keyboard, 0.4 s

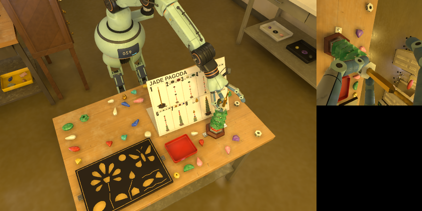R 290 815 631, 46 79 -41, 7 -49 -87, 66, tips 0 -10 147, 66 38 147, -32 20 150. Base. Camera 1029, -1 79 61, 100 2 0

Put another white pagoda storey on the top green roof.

> f17 x15
